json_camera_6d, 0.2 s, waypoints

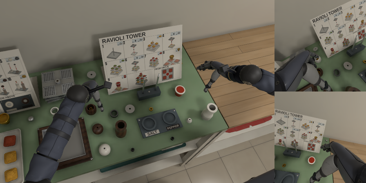R 293 -58 990, -48 48 73, -10 -86 51, 96, tips 15 -12 123, 21 106 124, 4 106 125, -13 107 122, -28 104 102. L -163 26 955, 24 52 82, 25 79 -57, 72, tips 15 12 123, 15 -106 124, 6 -44 75, -10 -40 66, -22 -39 60. Base. Camera 1015, 7 -52 -85
{"right": {"position": [0.293, -0.058, 0.990], "rotation": [-0.870, -0.175, -0.461, -0.096, -0.857, 0.507], "gripper": 0.096, "thumb": [0.015, -0.012, 0.123], "index": [0.021, 0.106, 0.124], "middle": [0.004, 0.106, 0.125], "ring": [-0.013, 0.107, 0.122], "little": [-0.028, 0.104, 0.102]}, "left": {"position": [-0.163, 0.026, 0.955], "rotation": [0.939, -0.339, -0.062, 0.247, 0.787, -0.565], "gripper": 0.072, "thumb": [0.015, 0.012, 0.123], "index": [0.015, -0.106, 0.124], "middle": [0.006, -0.044, 0.075], "ring": [-0.010, -0.040, 0.066], "little": [-0.022, -0.039, 0.060]}, "base": [0.000, 0.000, 0.000]}

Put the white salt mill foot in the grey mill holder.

{"right": {"position": [0.293, -0.058, 0.990], "rotation": [-0.869, -0.175, -0.462, -0.096, -0.857, 0.507], "gripper": 0.096, "thumb": [0.015, -0.012, 0.123], "index": [0.021, 0.106, 0.124], "middle": [0.004, 0.106, 0.125], "ring": [-0.013, 0.107, 0.122], "little": [-0.028, 0.104, 0.102]}, "left": {"position": [-0.175, 0.006, 0.972], "rotation": [0.940, -0.339, -0.026, 0.273, 0.799, -0.535], "gripper": 0.072, "thumb": [0.015, 0.012, 0.123], "index": [0.016, -0.106, 0.124], "middle": [0.006, -0.043, 0.075], "ring": [-0.010, -0.041, 0.066], "little": [-0.021, -0.040, 0.061]}, "base": [0.000, 0.000, 0.000]}
